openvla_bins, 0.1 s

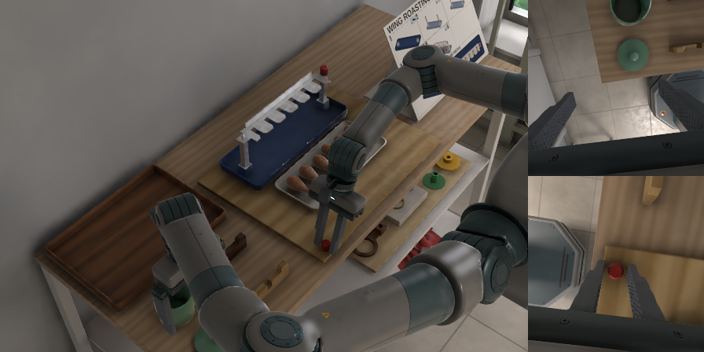R 152 165 1757, -13 82 56, -76 -45 47, 35. L -133 248 1395, 3 69 72, 66 -56 51, 128. Base. Camera 1415, -3 -69 -72

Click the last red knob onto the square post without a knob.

128 128 128 128 128 128 0 128 128 128 128 128 128 255 128 128 128
